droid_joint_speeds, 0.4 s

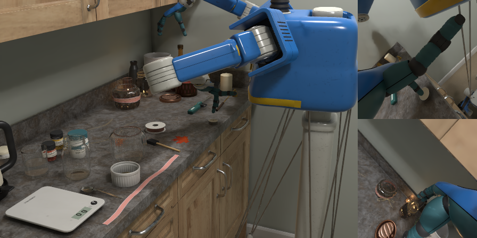R joints 54 79 -25 117 -106 88 -133, 544 -281 325, 0 0 -100, 100 0 0, 96, tips 15 -12 123, 21 106 124, 4 106 125. L joints 64 52 -82 136 71 -43 -5, 293 -14 71, -2 -4 -100, 18 98 -4, 55, tips 123 -14 25, 16 -53 126, 4 -115 124. Torso joints 703. Camera -112 1639 652, 29 -89 -34, -95 -31 -2

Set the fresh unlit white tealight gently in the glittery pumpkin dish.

[0.00, 0.00, 0.00, 0.00, 0.00, 0.00, 0.00, 0.00, 0.000, 0.000, 0.000, 0.000, 0.000, 0.000, 0.000, 0.000, 0.000, -0.15, -0.07, -0.11, -0.17, -0.16, 0.09, -0.11, 0.42, 0.000, 0.000, 0.000, 0.000, 0.000, 0.000, 0.000, 0.000, 0.000, 0.000]
